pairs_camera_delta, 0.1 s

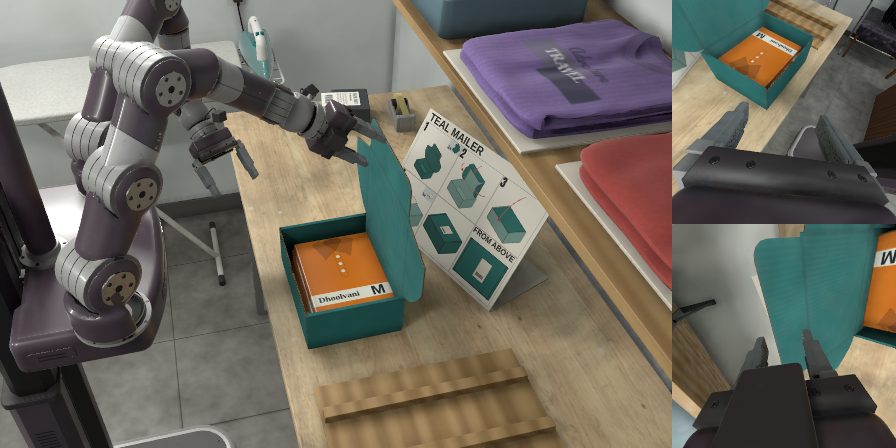R 66 -148 1364, 79 30 53, -56 71 43, 50. L -232 -95 1609, 52 85 -5, -77 44 -46, 94. Base. Camera 1186, 0 -75 -66

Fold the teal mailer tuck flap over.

R: position x=+23 y=+7 z=+15 | L: position x=-1 y=+0 z=+0 rotation rx=+0.1 ry=+0.0 rz=+0.0 | base forward=+0 left=+0 turn_left=+0.0
